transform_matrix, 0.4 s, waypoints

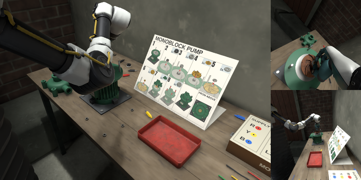R 509 -367 201, 1 -1 -100, 62 78 0, 2, tips 18 34 106, 20 58 108, 6 44 64, -10 41 57, -21 41 51. Base. Camera -300 -446 592, 82 -7 -57, -10 -100 -1
matrix: -0.784 0.621 0.006 0.509 0.621 0.784 -0.005 -0.367 -0.007 -0.001 -1.000 0.201; gripper: 0.002; thumb: 0.018 0.034 0.106; index: 0.020 0.058 0.108; middle: 0.006 0.044 0.064; ring: -0.010 0.041 0.057; little: -0.021 0.041 0.051
base: 0.000 0.000 0.000

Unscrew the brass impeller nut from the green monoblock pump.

matrix: -0.175 0.985 -0.004 0.507 0.985 0.175 -0.004 -0.368 -0.004 -0.004 -1.000 0.201; gripper: 0.009; thumb: 0.018 0.029 0.106; index: 0.019 0.063 0.108; middle: 0.006 0.044 0.065; ring: -0.009 0.041 0.058; little: -0.021 0.040 0.052
